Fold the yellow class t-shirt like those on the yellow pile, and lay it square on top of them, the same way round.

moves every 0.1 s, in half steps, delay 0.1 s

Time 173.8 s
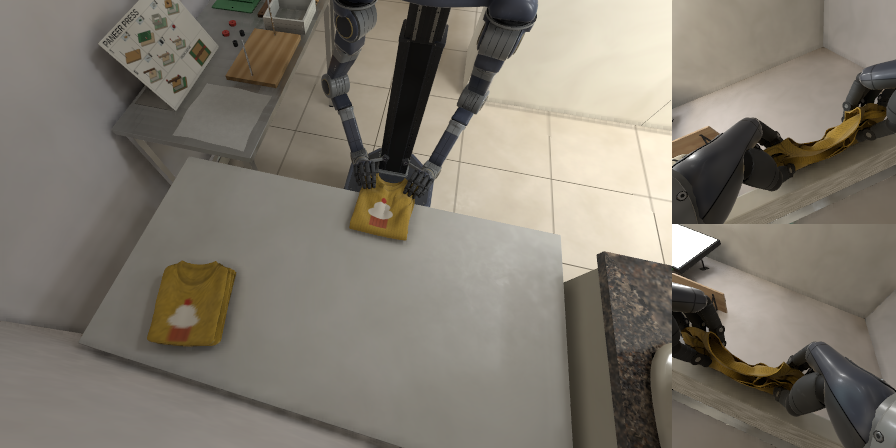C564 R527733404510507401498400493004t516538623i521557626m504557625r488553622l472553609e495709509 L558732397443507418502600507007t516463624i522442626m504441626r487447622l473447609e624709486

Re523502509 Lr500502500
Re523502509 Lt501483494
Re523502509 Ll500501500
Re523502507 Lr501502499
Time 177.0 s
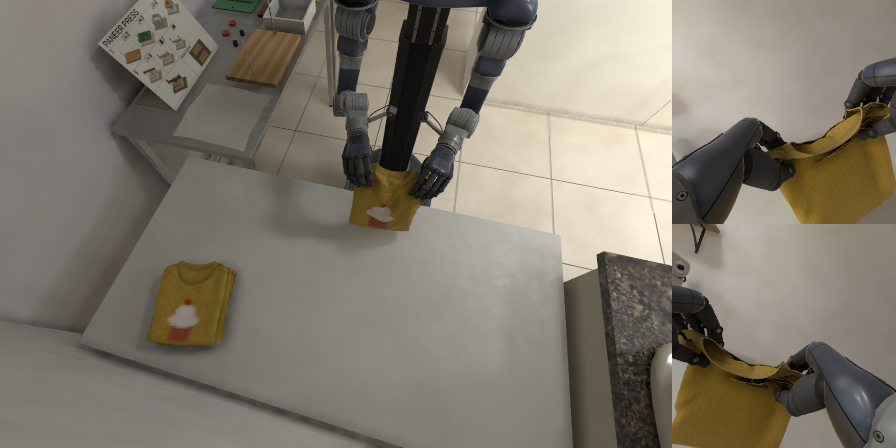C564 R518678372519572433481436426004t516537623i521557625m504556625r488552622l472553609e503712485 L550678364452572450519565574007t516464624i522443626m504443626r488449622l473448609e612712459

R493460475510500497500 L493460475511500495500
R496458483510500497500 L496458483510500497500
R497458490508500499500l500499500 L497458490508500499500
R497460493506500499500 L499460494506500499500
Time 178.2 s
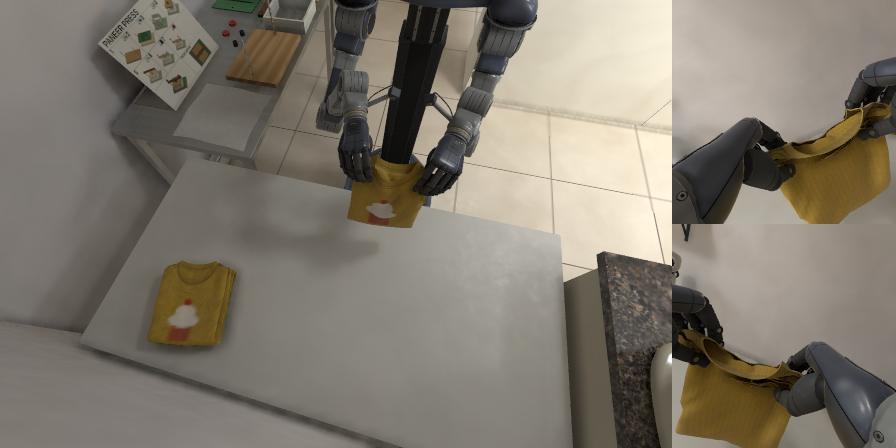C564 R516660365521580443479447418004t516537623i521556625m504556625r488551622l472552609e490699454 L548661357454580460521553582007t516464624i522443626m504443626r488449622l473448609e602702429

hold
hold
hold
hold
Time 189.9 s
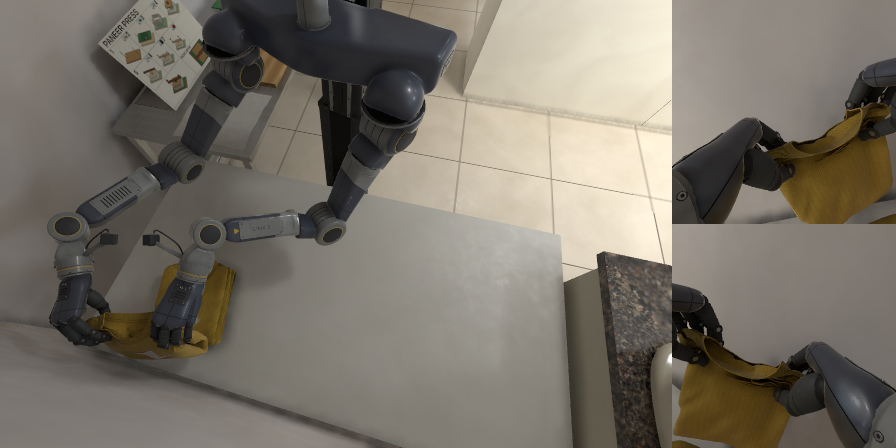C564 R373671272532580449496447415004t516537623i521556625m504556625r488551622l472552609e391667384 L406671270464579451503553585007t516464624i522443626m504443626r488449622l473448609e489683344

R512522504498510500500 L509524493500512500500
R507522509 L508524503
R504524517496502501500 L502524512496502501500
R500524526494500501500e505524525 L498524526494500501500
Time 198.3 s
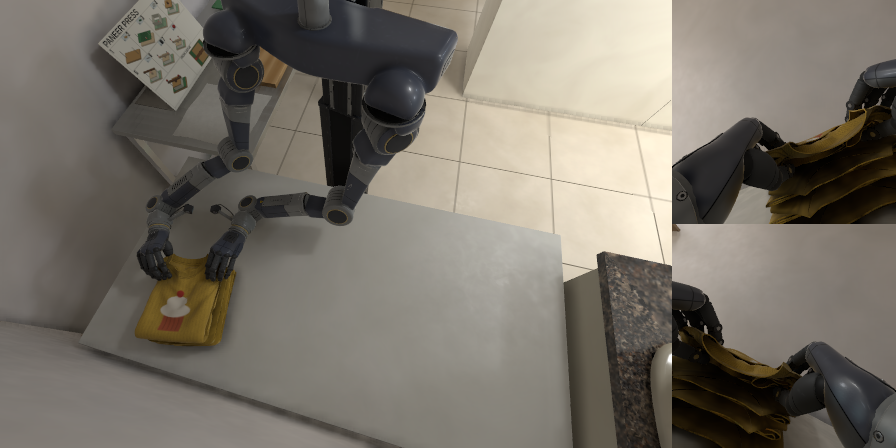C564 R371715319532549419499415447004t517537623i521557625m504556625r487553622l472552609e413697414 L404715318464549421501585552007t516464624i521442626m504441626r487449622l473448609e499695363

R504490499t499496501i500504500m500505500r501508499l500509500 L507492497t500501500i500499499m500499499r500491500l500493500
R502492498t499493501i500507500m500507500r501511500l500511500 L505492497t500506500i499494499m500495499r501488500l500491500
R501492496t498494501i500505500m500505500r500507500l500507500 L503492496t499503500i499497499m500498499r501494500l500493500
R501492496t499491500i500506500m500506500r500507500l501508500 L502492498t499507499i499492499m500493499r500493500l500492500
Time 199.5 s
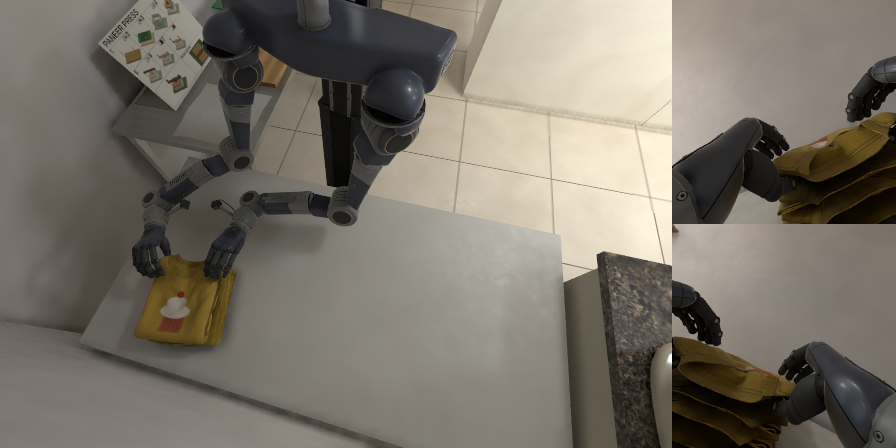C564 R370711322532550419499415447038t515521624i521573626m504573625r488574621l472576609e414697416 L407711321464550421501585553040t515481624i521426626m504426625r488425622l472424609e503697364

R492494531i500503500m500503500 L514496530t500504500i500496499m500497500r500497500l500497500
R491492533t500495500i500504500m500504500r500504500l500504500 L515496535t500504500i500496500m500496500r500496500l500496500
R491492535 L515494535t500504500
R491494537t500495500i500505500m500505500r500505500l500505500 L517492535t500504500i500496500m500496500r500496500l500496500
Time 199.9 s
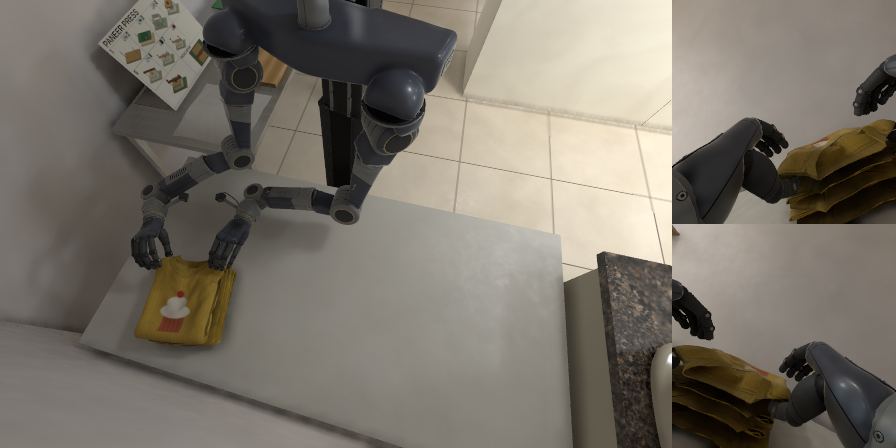C564 R368710328532550419498415447046t515517624i521577626m504577625r487578621l472580609e415698418 L409710327464550421501585553048t515485624i521422625m504422625r488422622l472420609e505697366

R491492537m500503500 L517492537m500497500
R491484533506500499500i500502500m500502500 L516486533506500501500t500501500
R492478527514500500500 L514478526514500500500
R493470523518500501500 L513470522518500501500
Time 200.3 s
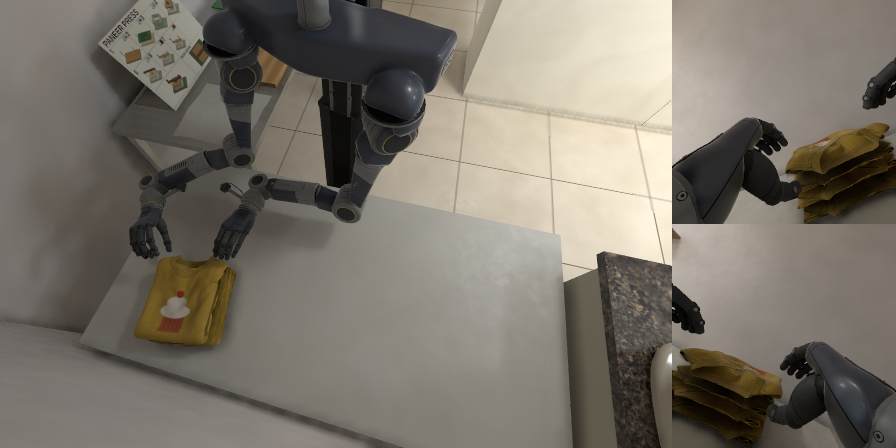C564 R365708337532552421498417444054t515512624i521582626m504582625r487583621l472585609e415698420 L413707335464552423501583556055t515488624i521418625m504418625r488418622l472416609e507698368

R492464517520498499500e486496510 L514464516520500499500
R491456507522498499500 L513458506522500499500
R490452497524500499500 L513452496524500499500
R493448489526500500500 L512448488526500500500
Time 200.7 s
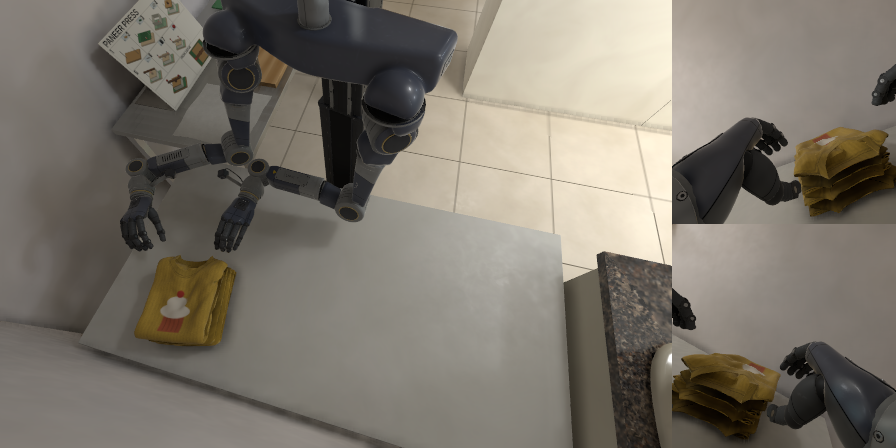C564 R363701340533563429498426433055t515512624i521582626m504582625r487583621l472585609e413697421 L415701338464563431502574567055t515488624i521418625m504418625r488418622l472416609e509699368

R494444485528500500500 L510446483526500500500
R495444481528500500500 L511446481526498500500
R497448481526500500500 L508448483526498500500
R497454481526500500500 L507454483526500500500
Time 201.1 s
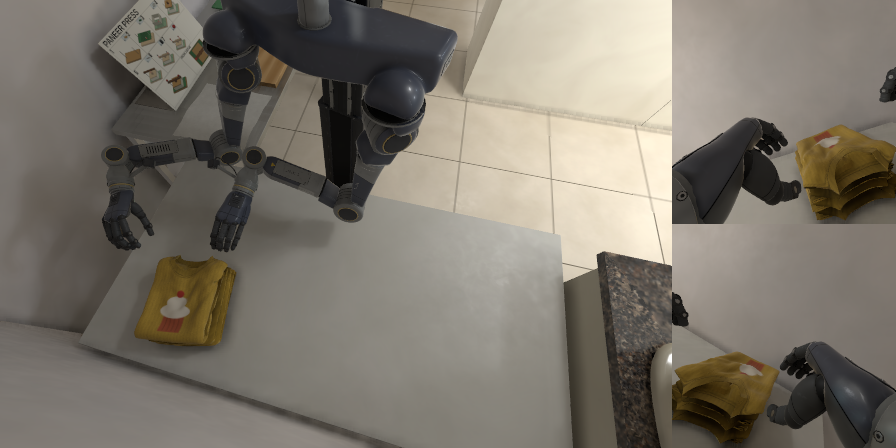C564 R360690337533576445498442419055t515512624i521582626m504582625r487583621l472585609e404694419 L417690335465576446502559581055t515488624i521418625m504418625r488418622l472416609e506698367

R497456481524500499500 L507458481526500500500
R499460482522500499500 L507462479524500499500
R499466482522500501500 L507466481520500499500
R501472482518500501500 L507472483518500501500
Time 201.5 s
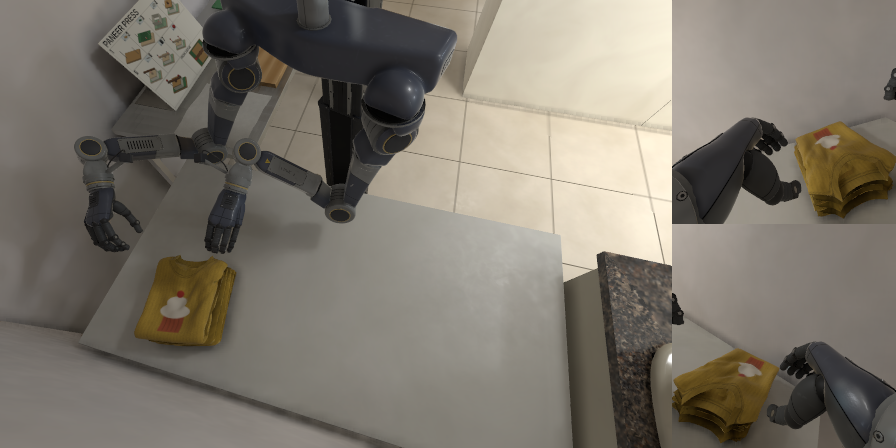C564 R359681334534585460498459409055t515512624i521582626m504582625r487583621l472585609e394687415 L418681332465586462502541591055t515488624i521418625m504418625r488418622l472416609e499695365

R502476486514500500500 L504478486514500500500
R501486492 L503486492508500499500
R502494498502500500500
hold
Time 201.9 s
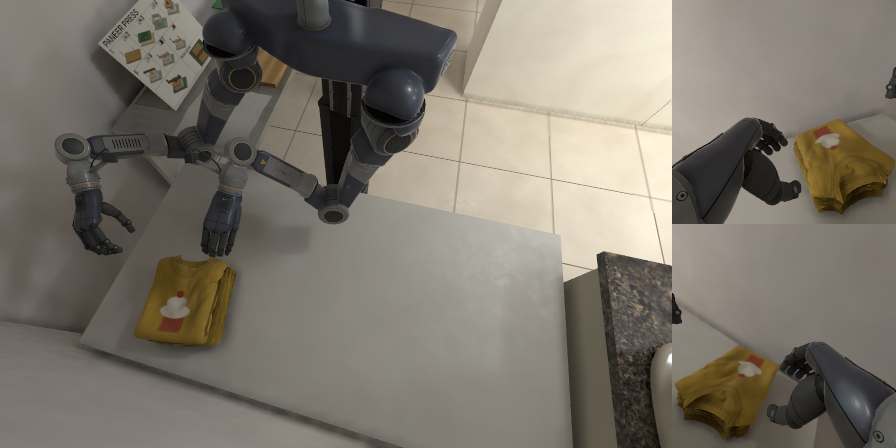C564 R359677331533589470498469405055t515512624i521582626m504582625r487583621l472585609e389682411 L418677329465589472502531595055t515488624i521418625m504418625r488418622l472416609e494693364

hold
hold
hold
R504500501
R506500501
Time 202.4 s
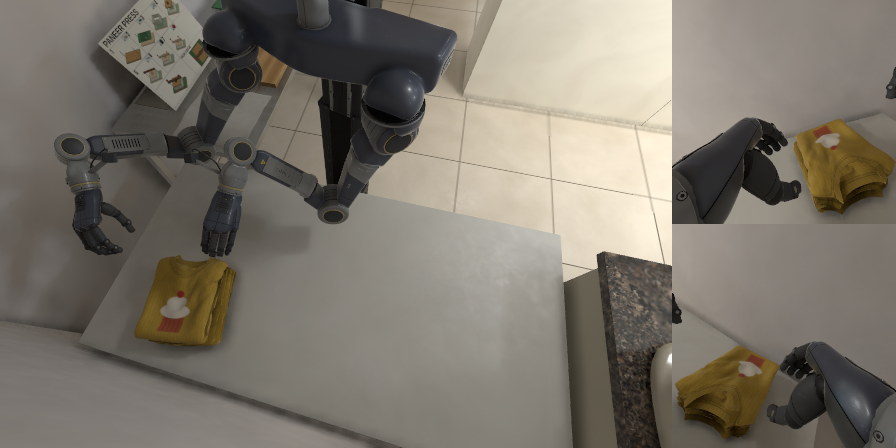C564 R359677331534589470498469405055t515512624i521582626m504582625r487583621l472585609e388682411 L418676329465589472502531595055t515488624i521418625m504418625r488418622l472416609e494693364

hold
hold
hold
R498506484500502502500t501503500i500499500r500496500l500497500
R494512469499502504500t501508500i500496500m500498500r500494500l500494500
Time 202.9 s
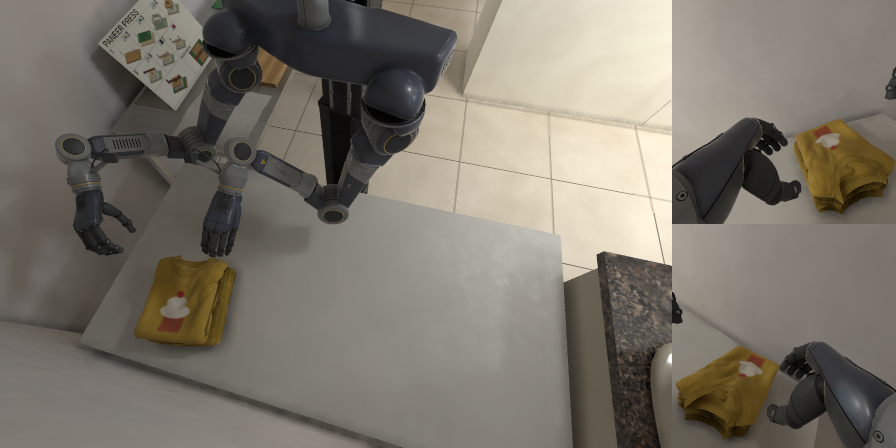C564 R359677331533589470498469405055t515512624i521582626m504582625r487583621l472585609e389682411 L418676329465589472502531595055t515488624i521418625m504418625r488418622l472416609e494693364

R493516461499502506500t500505500i500495500m500495500l500496500
R492518456499504506500t500504500i500495500r500495500l500496500
R494522455499504506500t500503500i500495500m500495500r500496500l500496500
R495524453497506508500t500504500i500494500m500495500r500495500l500496500
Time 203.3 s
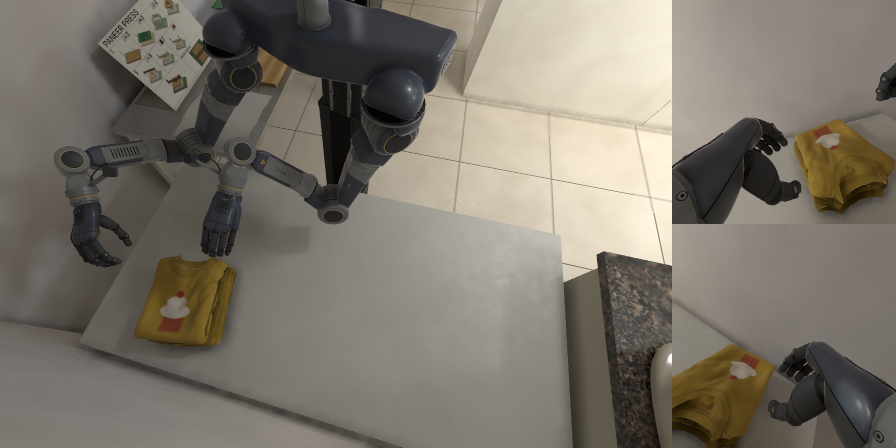C564 R356681321529590469497469405043t515518624i521576626m504577625r487575622l472578609e389681407 L418677329465589472502531595055t515488624i521418625m504418625r488418622l472416609e494693364

R493528451497506508500t500504500i500495500m500495500r500496500l500496500
R495530449499504508500t500504500i500494500m500495500r500495500l500496500e498492484
R497532449499506508500t500504500m500495500l500496500
R499534449497506508500t500502500i500498500m500499500r500495500l500494500
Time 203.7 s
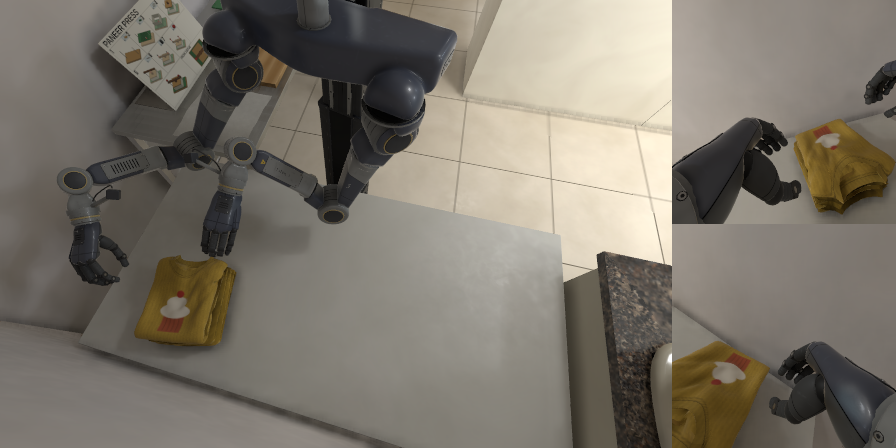C564 R354688309523592467495468406032t515523624i521569626m504571625r487570622l472573609e389679403 L418677329465589472502531595055t515488624i521418625m504418625r488418622l472416609e494693364

R501536450499506508500t500508499i500496499m500498500
R501538450501506510500t500505500i500494500m500495500r500495500l500495500
R501538450499506508500t500504500i500495500m500495500l500496500
R503540452499506508500t500503500i500496500m500495500r500495500l501495500
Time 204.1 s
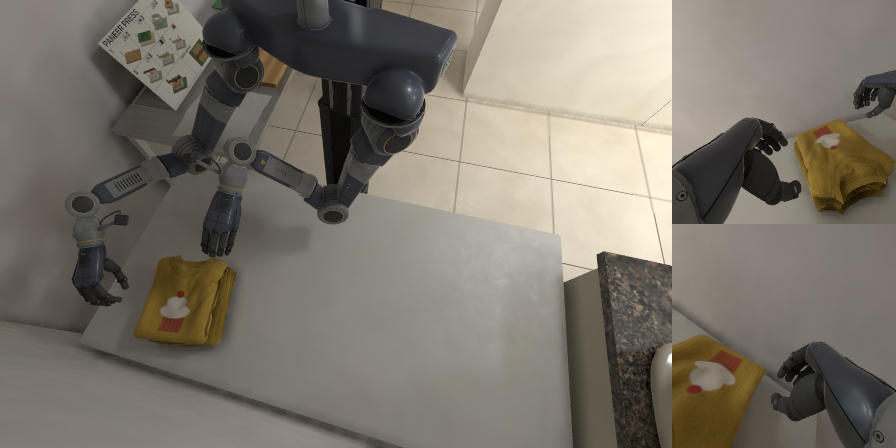C564 R354696299517593466493467406022t515529624i521565625m504567625r488565622l472567609e390678399 L418676329465589472502531595055t515488624i521418625m504418625r488418622l472416609e494693364

R504540458501506508500t500504500i500497500m500495500
R503540464501506506500i500496500m500495500r500496500l500496500
R504540470499504506500t500504500m500495500
R507538477499502506500t500503499m500499499
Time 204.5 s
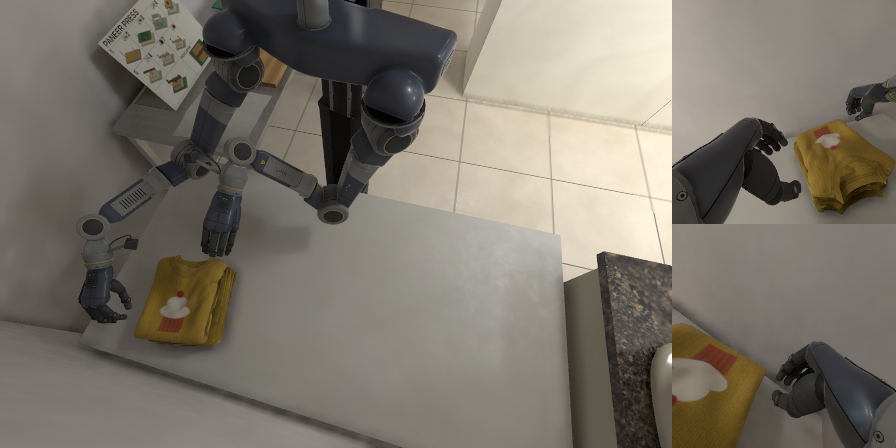C564 R353706289512593466491467406013t516533624i521560625m504561625r488560622l473562610e392677393 L418676329465589472502531595055t515488624i521418625m504418625r488418622l472416609e494693364

R510536483499502504500t500508497i500495498m500498499
R512532488t500501500i500499500m500499500
R509520493500502502500t500505499i500497499m500498500
R504504499t501509497i499495498m500497499
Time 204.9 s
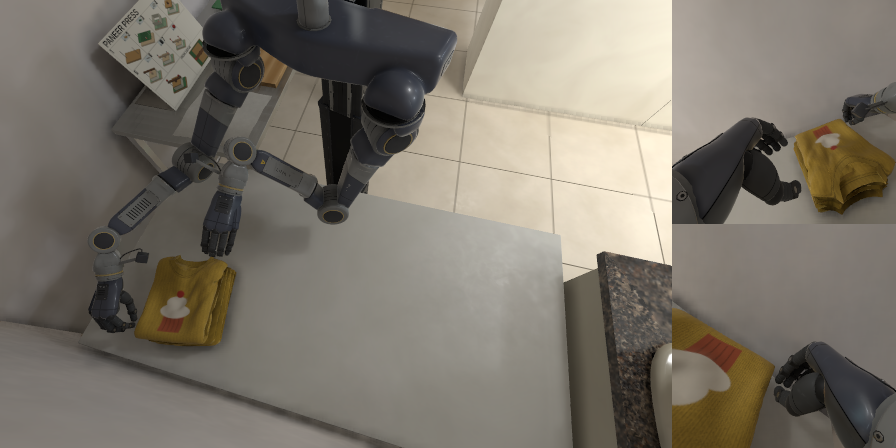C564 R355714285509594466491467406003t516539623i521555624m504558625r488558622l472560609e394676390 L418676329465589472502531595055t515488624i521418625m504418625r488418622l472416609e494693364

Rt499498501i500502500m500500501
Rt499494502
Rm500502501
Ri500501501
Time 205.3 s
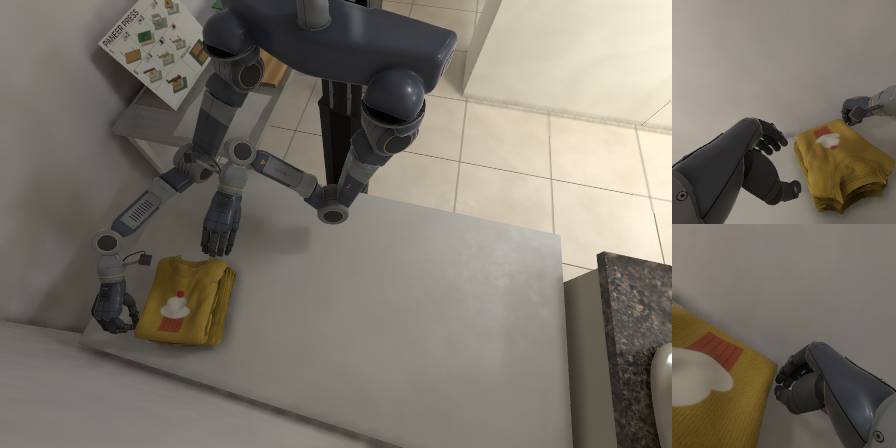C564 R355715284508594466490467406005t515537624i521557625m504557626r488558622l472560609e394677390 L418676329465589472502531595055t515488624i521418625m504418625r488418622l472416609e494693364

hold
R502496502
hold
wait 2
R510498501
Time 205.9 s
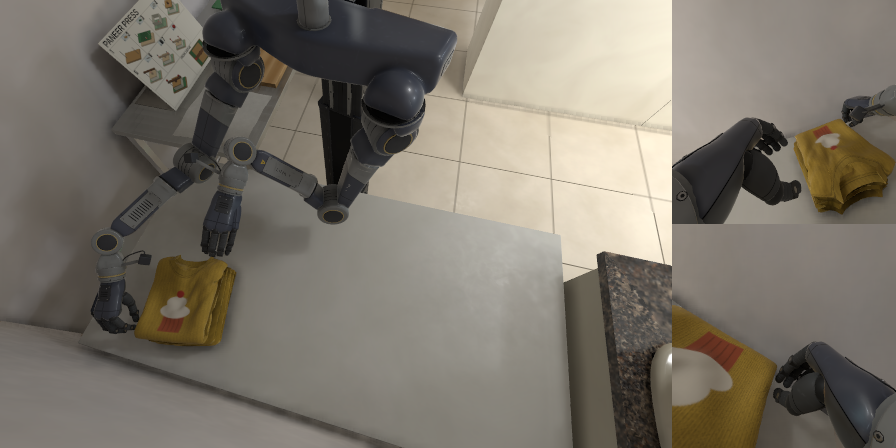C564 R355715285508594466490467406007t515536624i521558625m504558625r488558622l472560609e394677390 L418676329465589472502531595055t515488624i521418625m504418625r488418622l472416609e494693364

R516498502
R518500503
R518500503
R516500500
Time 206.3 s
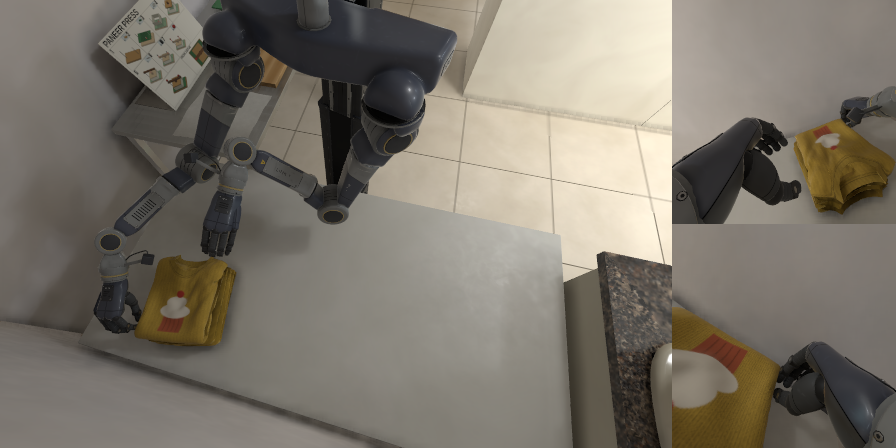C564 R357715285508594466490467406007t515536624i521558625m504558625r488558622l472560609e396679392 L418676329465589472502531595055t515488624i521418625m504418625r488418622l472416609e494693364

R514498498
R515498496
R515498494
R513498494
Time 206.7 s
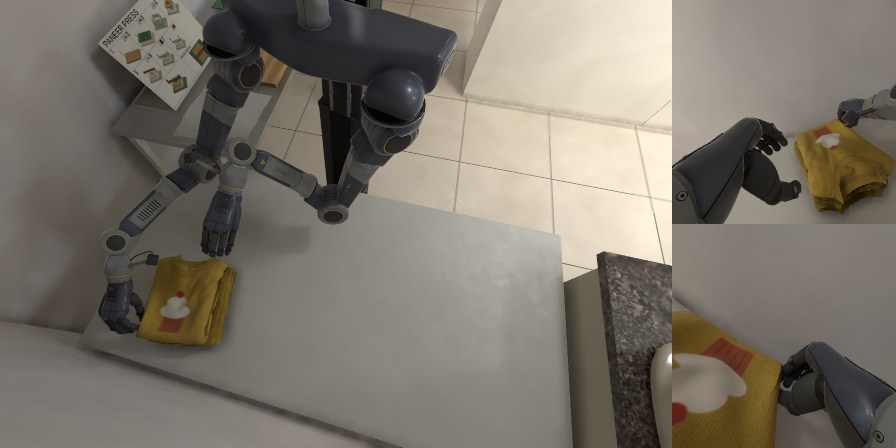C564 R360715284508594466490467406007t515536624i521558625m504558625r488558622l472560609e397679392 L418676329465589472502531595055t515488624i521418625m504418625r488418622l472416609e494693364

R513498494
hold
hold
hold
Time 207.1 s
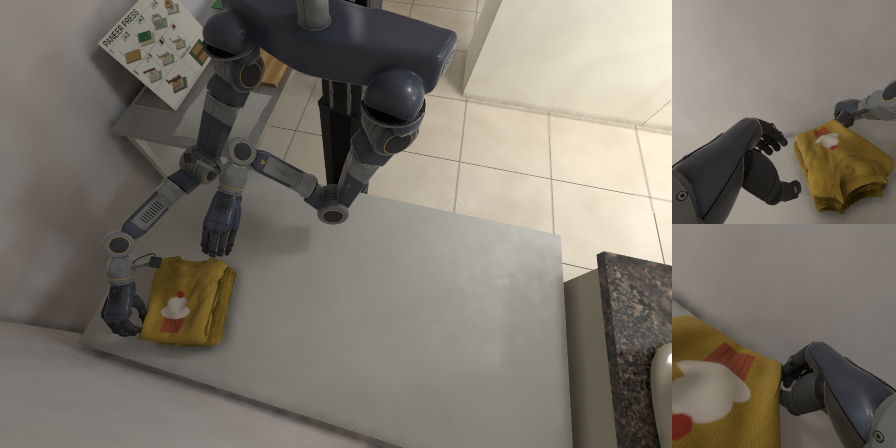C564 R362715283508594466490467406007t515536624i521557625m504558625r488558622l472560609e397680391 L418676329465589472502531595055t515488624i521418625m504418625r488418622l472416609e494693364

hold
L496504483500504500500t500497500i500501500m500501500r500503500l501503500
R504498501 L489510466500508498500t501492500i500504500m500502500r500506500l501506500
L484516457498510498500t500495500i500505500m500505500l500504500
L480516455498510498500t500496500i500505500m500505500r500505500l500504500
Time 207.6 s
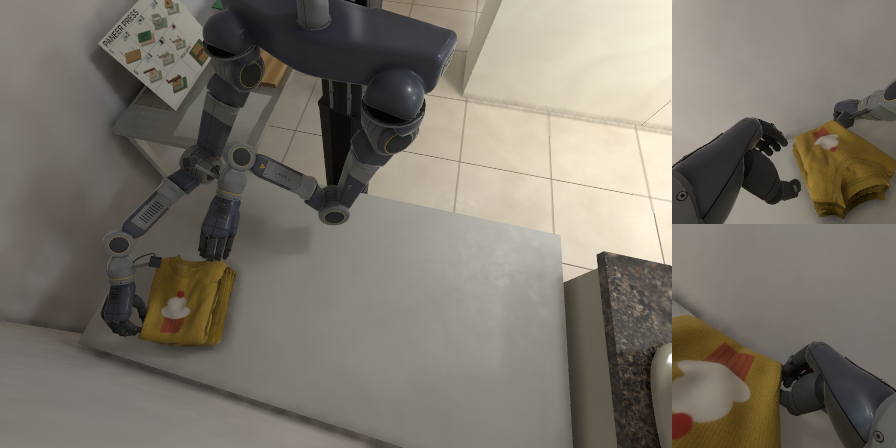C564 R362715283508594466490467406007t515536624i521557625m504558625r488558622l472560609e397680391 L417678325465590473505531595051t515485624i521420625m504419625r488421622l473419609e495693363

L480520453498510498500t500497500i500505500m500505500l500504500
L481522449498512498500t500496500i500505500m500505500r500505500l500504500
L479526447498514498500t500496500i500505500m500505500l500504500
L478526444498514498500t500496500i500504500m500505500r500505500l500504500
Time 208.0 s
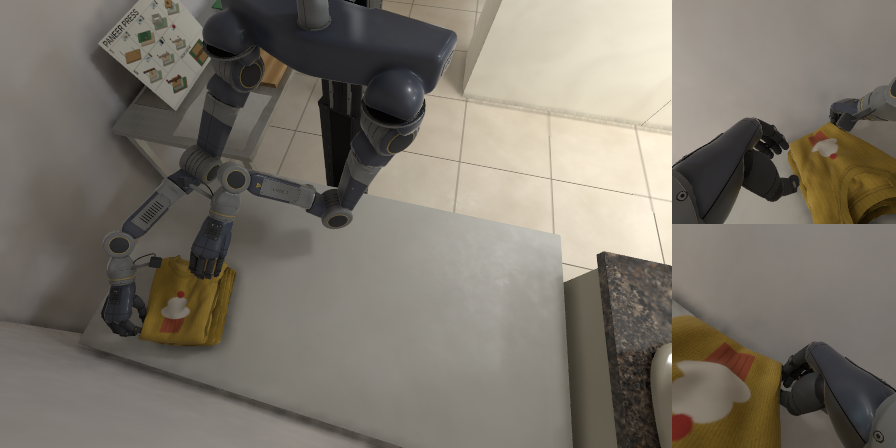C564 R362715283508594466490467406007t515536624i521557625m504558625r488558622l472560609e397680391 L411683313465590475516532594038t515479624i521427625m504427625r488428622l472425609e496693359

L478530444498514498500t500496500i500504500m500505500l500504500
L478532444498514498500t500496500i500504500m500505500r500505500l500505500
L478532444498514498500t500496500i500504500m500505500l500505500
L478534442500514498500t500496500i500504500m500505500r500505500l500505500
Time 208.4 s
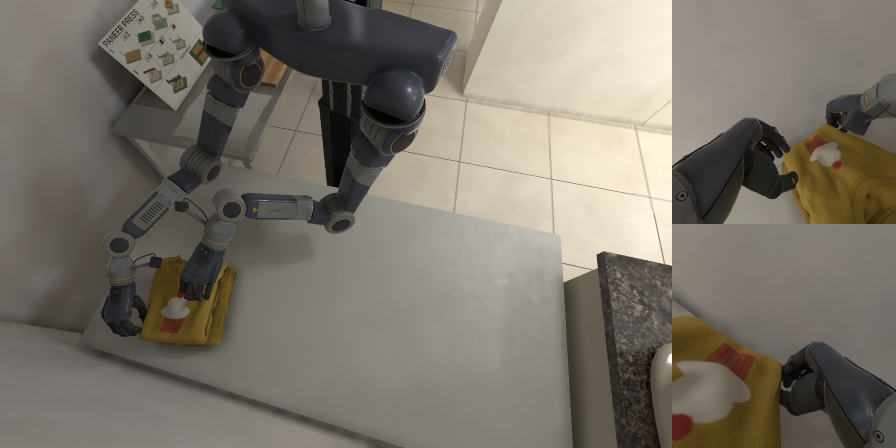C564 R362715283508594466490467406007t515536624i521557625m504558625r488558622l472560609e397680391 L405690300465591478527532591027t515475624i521432625m504433625r488433622l472431609e496692354

L478536442500512498500t500495500i500504500m500504500l500504500
L480538443500512498500t500495500i500505500m500505500r500505500l500505500
L483540451500512498500t499495500i500505500
L486542460500510500500t499495500i500505500m500504500r500504500l500504500
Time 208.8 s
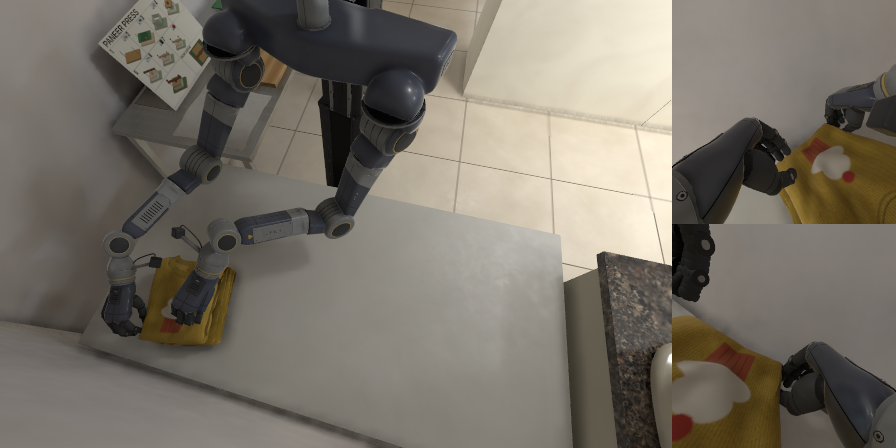C564 R362715283508594466490467406007t515536624i521557625m504558625r488558622l472560609e397680391 L400699287466592482536530588016t516469625i521438625m504439625r488438622l472437610e495689349

L490542470500508500500t500498500i500501500m500501500
L495542481500506500500t501493498i500503499m500503499
L500542488500504500500t500497499i500502500m500501500
L503538494t501492498i500504499m500502499r500505500l500505500
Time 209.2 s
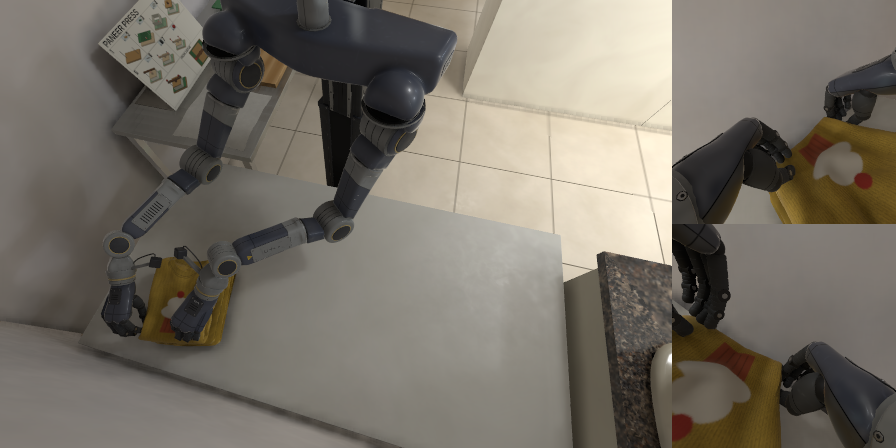C564 R362715283508594466490467406007t515536624i521557625m504558625r488558622l472560609e397680391 L398709281465593485541530586006t515463624i521442625m504442625r488441622l472440609e495688348

L504524499t501488496i500506498m500503499
L508508501t501488496i500506498m500504499r500505499
L512500502t500494498l501502500
L512500500t500498499i500503499m500501500
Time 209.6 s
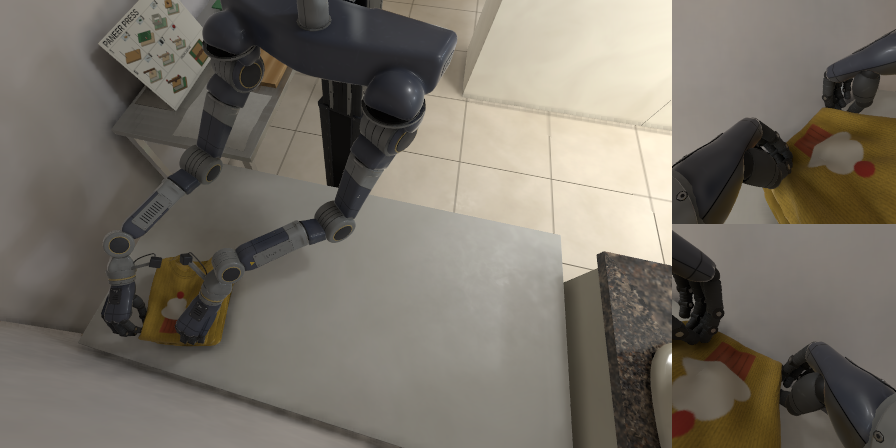C564 R362715283508594466490467406007t515536624i521557625m504558625r488558622l472560609e397680391 L398713281465592485542530586000t516455621i521445624m504446624r487446622l472444610e496689348

L514500500t500501500i500502499r500502500l500502500
L514500500t500502501i500501500m500499501
L514500500t500503502
L512498500t500503502i500500501m500498501
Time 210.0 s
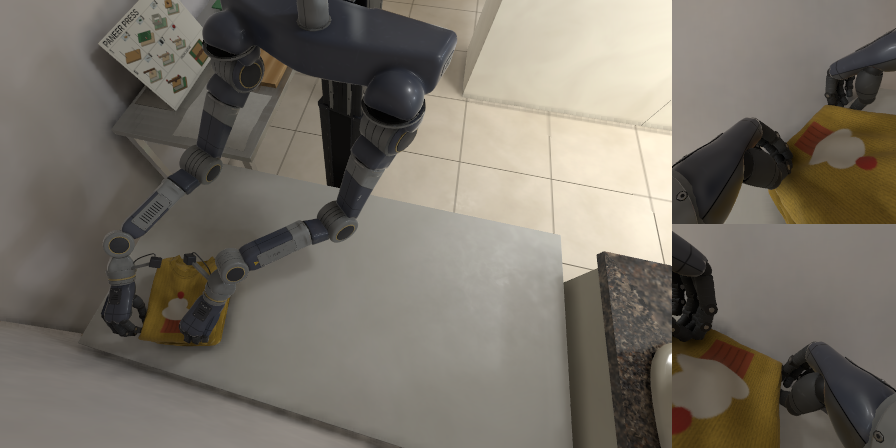C564 R362715283508594466490467406007t515536624i521557625m504558625r488558622l472560609e397680391 L400713280465592485542530586000t516457622i521445624m504446624r487447622l472446610e497690349

L508498501m500499500r500501500
Lr500502500l500501500
Lt499502500m500501500
hold
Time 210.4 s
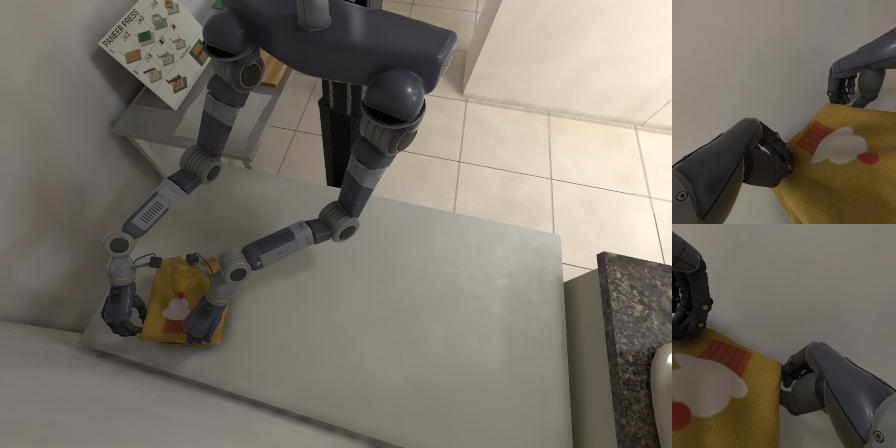C564 R362715283508594466490467406007t515536624i521557625m504558625r488558622l472560609e397680391 L402713280465593485542530586000t516459623i521445625m504445625r487449622l472447610e498691349

R502496502t500499500i500502500m500501500r500501500l500502500 L502498502
R493490503 L502486502t499503501i500499500m500499500r500498500l500498500
R487484504t500496500i500504500m500504500r500504500l500504500 L502474502t499506501i500497500m500496500r500493500l500494500
R485474506t500495500i500504500m500505500r500505500l500504500 L504464503t500510501i500492500m500492500r500489500l500490500
R487464506 L505460507t500505500i500496500m500495500r500492500l499492500
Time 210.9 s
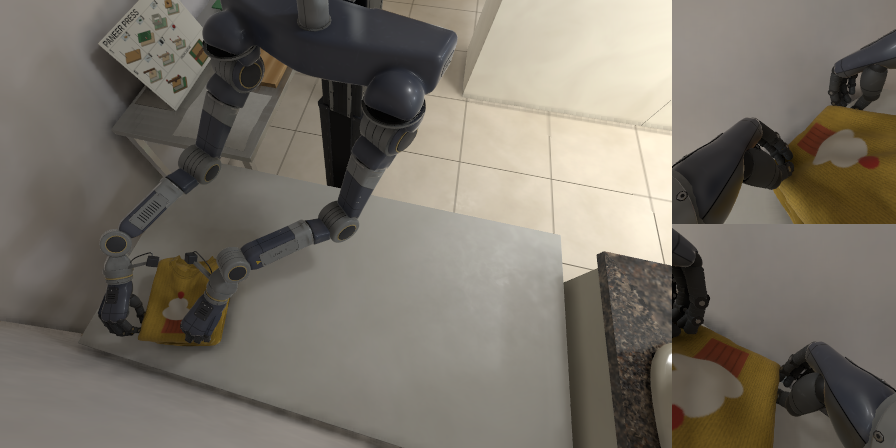C564 R360713283508594466490467406012t515533624i521561625m504561625r488561622l472564610e396678391 L402710281465593485542530586005t515463624i521443625m504443625r487445622l472443609e498690348

R491456509t500495500i500505500m500504500r500505500l500504500 L507458511t500507500i500492500m500493500r500490500l500493500
R492454513500498500500m500503500l500504500 L510456516t500504500i500496500m500496500r500495500l501494500
R493452517500498498500t500495500i500505500m500505500r500505500l500505500 L511456520500496502500t500507500i500493500m500493500r500493500l501492500
R497452522501496496500r500503500 L512460526500492502500t500504500i500497500m500496500r500497500l501495500
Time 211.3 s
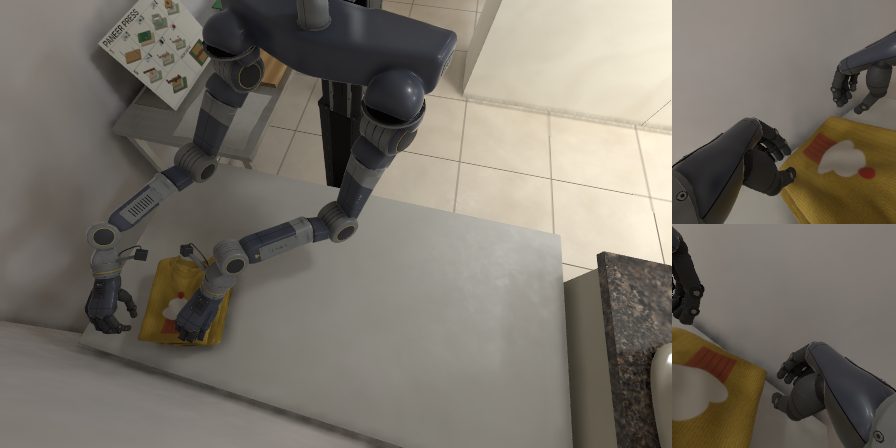C564 R357705285508594466491467406022t514528624i521565625m504565625r487566622l472568610e394677392 L403702283465592485542530586020t515470624i521435625m504436625r487435622l472435610e497690348

R500454530501496494500t501495500i500505500m500505500r500505500l501505500e482492514 L513460534500488502500t500506500i500494500m500494500r500494500l500494500
R501454538501496494500r500503500 L514458540500488502500i500496500m500497500r500496500
R501456547501494492500t500495500i500505500m500505500r500505500l500505500 L516460547500488502500t500506500i500494500m500495500r500494500l500494500
R501458551501494492500 L517462551502488502500
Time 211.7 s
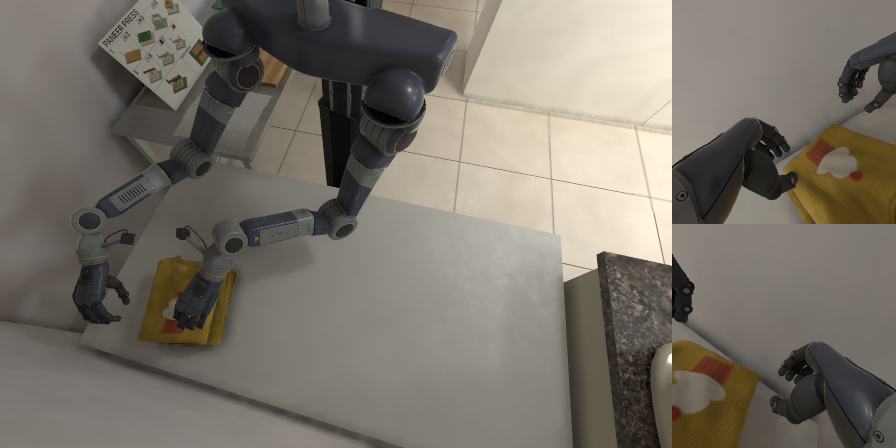C564 R356695291512593466492467406033t515523624i521571625m504571625r487572622l473574610e391677395 L406692290465592481534531589032t515477624i521429625m504429625r487429622l472427610e497691351

R503460551501496494500t500494500i500505500m500505500r500505500l500505500 L519466553502488502500t500506500i500495500m500495500r500495500l500495500
R505464551501496494500t500496500 L519468553500488502500
R505468553501494492500t500494500i500505500m500505500r500505500l500505500 L517472553500488502500t500505500i500495500m500495500r500495500l500495500
R505472551501494492500t500497500r500503500 L517476551502488502500
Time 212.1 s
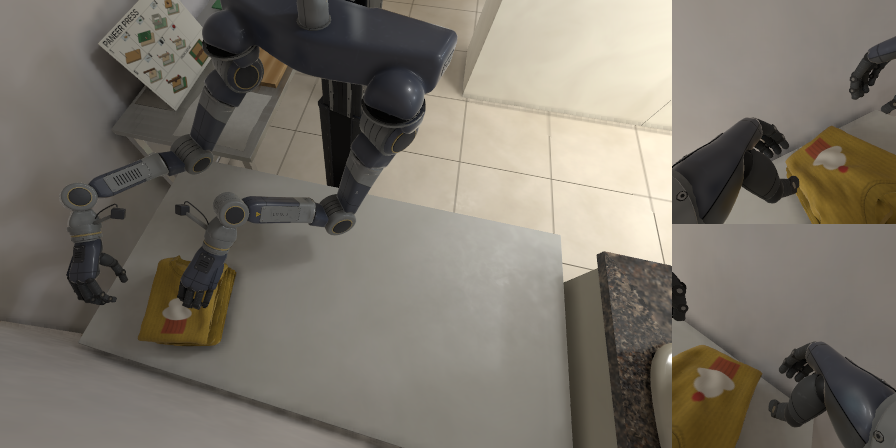C564 R357686303518593467493468406044t515518624i521576625m504576626r487577622l473579610e389678400 L409685301465591478525531592044t515483624i521424625m504424625r487423622l472421610e496692355

R505474549499496492500t500495500i500505500m500505500r500505500l500505500 L519478551502488502500t500505500i500495500m500495500r500495500l500495500
R505476549501496494500i500503500r500503500l500503500 L519480551500490502500i500497500
R505478551501494494500t500494500i500505500m500505500r500505500l500505500 L517480551500490502500t500506500i500495500m500495500r500495500l500495500
R505480549501496494500t500497500i500503500m500503500r500503500l500502500 L517482549502490502500t501503500i500497500r500497500l500497500
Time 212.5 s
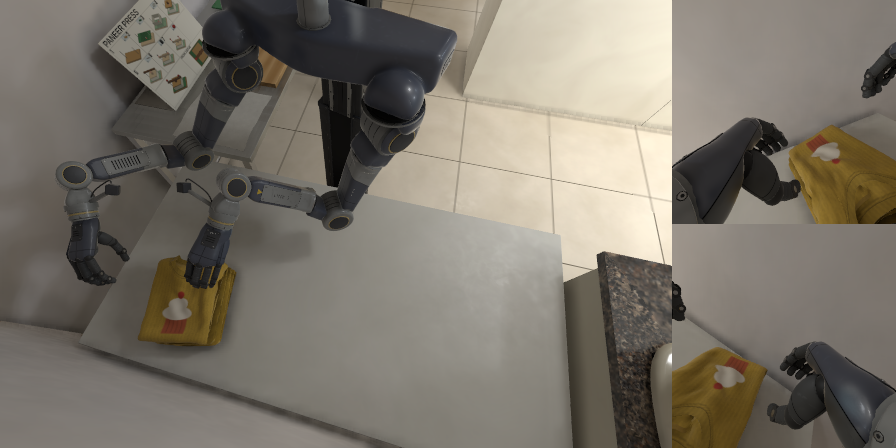C564 R357681314524592468495468405054t515512624i521581625m504582626r487582622l472585610e389680405 L413680312465590476516532594054t514488624i521418625m504419625r487418622l472415610e496692359

R505482547501496494500t500495500i500506500m500505500r500506500l501504499 L516484547502490502500t501505500i500495500m500495500r500495500l500496499
R506484545501496494500i500503500m500503500r500503500l500502499 L516488547500492502500i500497500r500497500l500498499
R506488543501496494500t500494500i500506500m500506500r500506500l500505499 L516490543500492502500t500506500i500495500m500494500r500494500l500495498
R507490539501496494500t500497500i500503500m500503500r500503500l500502499 L514492540502492502500t500503500i500497500m500497500r500497500l500498499
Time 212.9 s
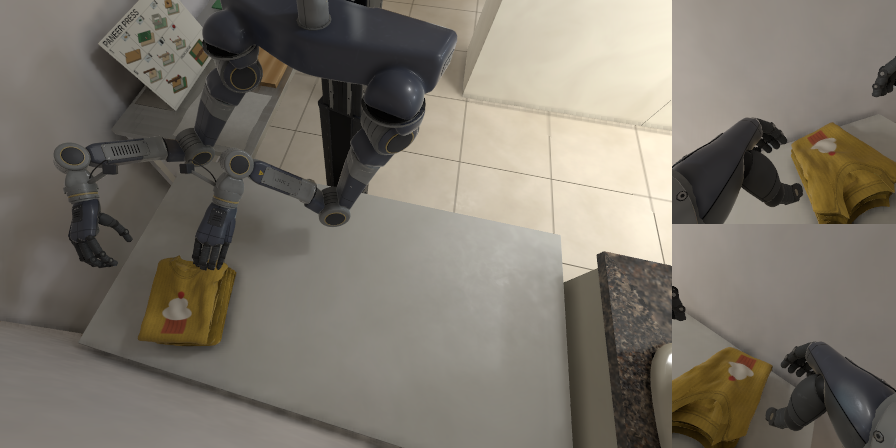C564 R358677326530590469497469405066t515507624i521587625m504587626r487588622l472589609e388681410 L416676324465590473507531595066t515494624i521413625m504413625r487412622l472410609e494693362

R505492535t500494500i500505500m500506500r500506500l500505498 L511492536502494502500t500506500i500494500m500495500r500495500l501497499
R504492531500498498500m500504500r500504500l500503499 L510494530500494502500t500504500i500496500r500496500
R504496517500498498500i500503500l500503499 L508498517
R503498505 Ll500498499
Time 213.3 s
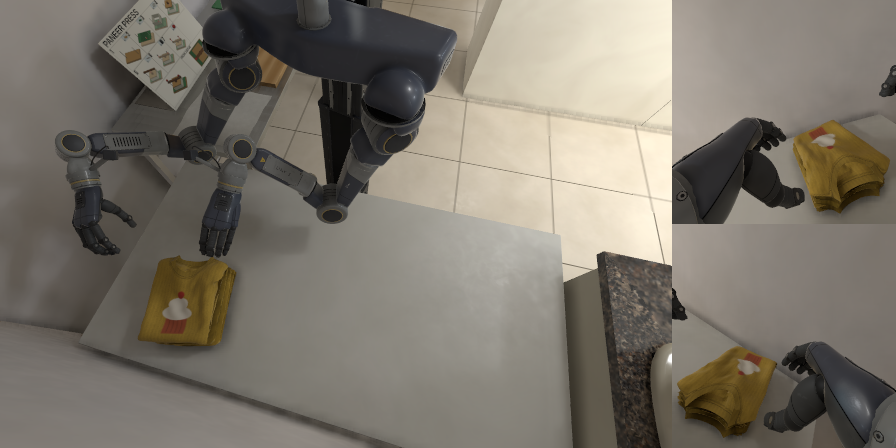C564 R359675333533589470497469405077t515501624i521592626m504593626r487594622l472594607e389682412 L418675331465589472502531595077t515499624i521407625m504408625r487407622l473407608e493692364

hold
hold
Ll500500501
hold
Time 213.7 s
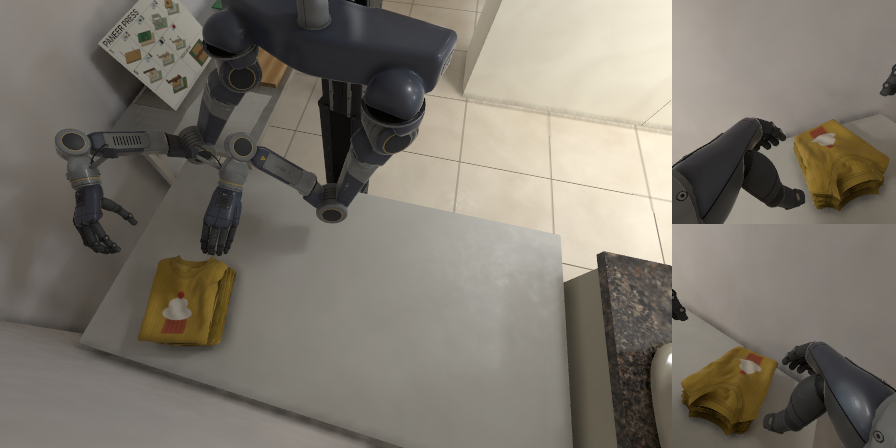C564 R359675333533589470498469405079t515500624i521594626m504594626r487594622l472595607e389682412 L418675331465589472502531595078t515500624i521407625m504407625r487406622l473405607e493692364

hold
Ll500499500
hold
hold
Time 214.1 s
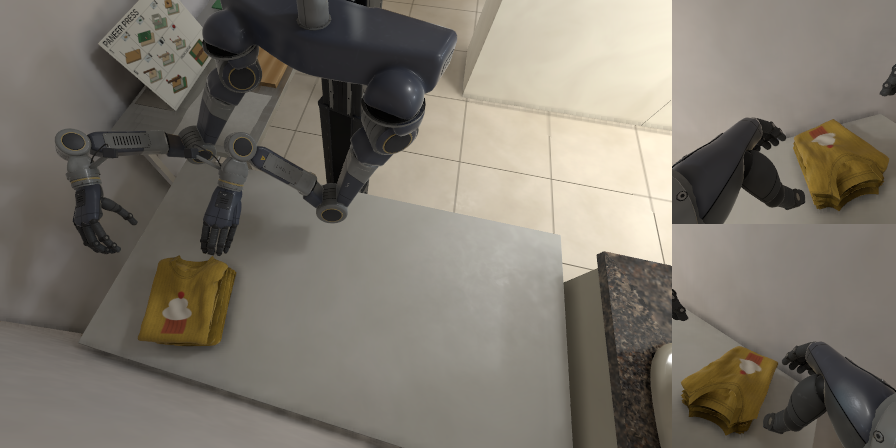C564 R359675333533589470498469405079t515500624i521594626m504594626r487594622l472595607e389682412 L418675331465589472502531595078t515500624i521407625m504407625r487406622l473406608e493692364

hold
hold
hold
hold
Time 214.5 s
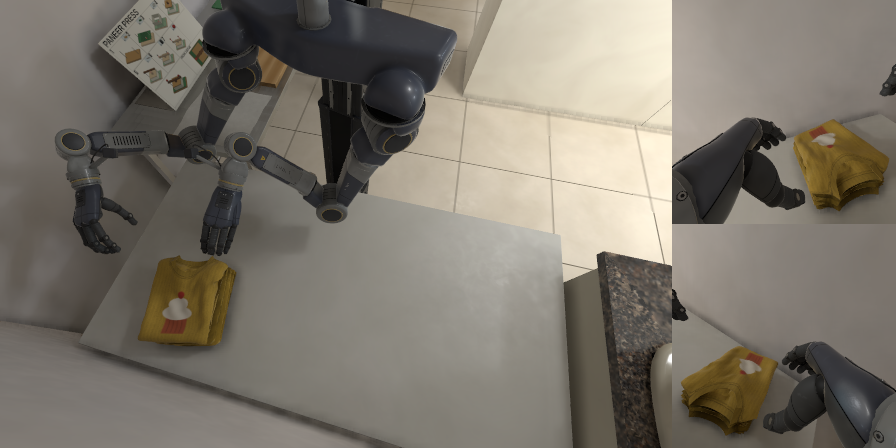C564 R359675333533589470498469405079t515500624i521594626m504594626r487594622l472595607e389682412 L418675331465589472502531595078t515500624i521407625m504407625r487406622l473405607e493692364

hold
hold
hold
hold
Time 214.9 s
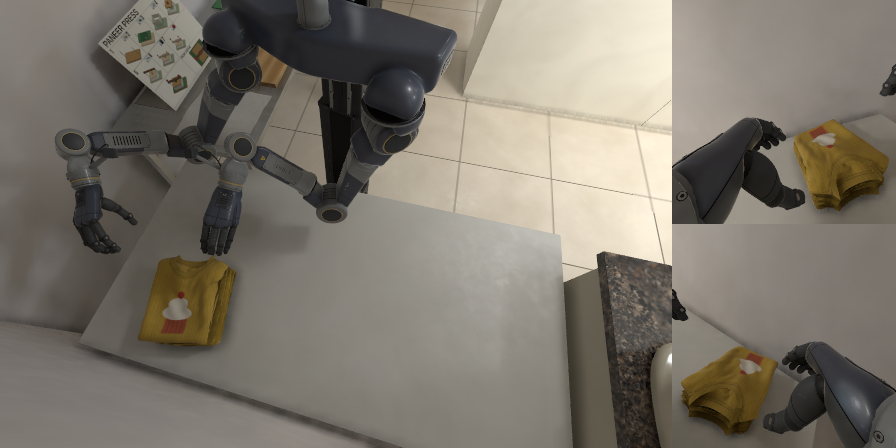C564 R359675333533589470498469405079t515500624i521594626m504594626r487594622l472595607e389682412 L418675331465589472502531595078t515500624i521407625m504407625r487406622l473405607e493692364

done
